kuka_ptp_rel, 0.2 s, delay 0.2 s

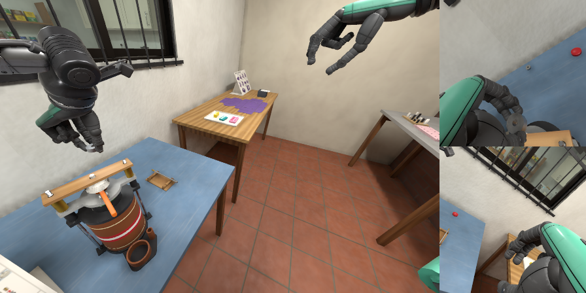R joints 89 82 -29 96 111 -87 -12, 434 -375 548, 28 20 -94, 77 54 35, 30, tips 15 24 124, 24 69 126, 6 69 125, -10 40 66, -22 39 59. L joints 131 36 -109 101 81 -100 111, 531 166 351, 3 -1 -100, -62 -79 0, 20, tips 15 -29 124, 25 -64 125, 5 -64 125, -10 -43 56, -22 -42 51. Torso joints 239. Base. Head -19 27. Camera 145 -30 569, 78 -29 -56, -32 -95 4

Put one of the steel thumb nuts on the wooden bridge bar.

R: PTP_REL {A1 -0.10, A2 0.06, A3 -0.04, A4 0.12, A5 0.02, A6 0.13, A7 0.02}
L: PTP_REL {A1 -1.28, A2 -0.24, A3 -0.62, A4 1.08, A5 -1.45, A6 1.97, A7 0.69}
L: GRIP(5.3)
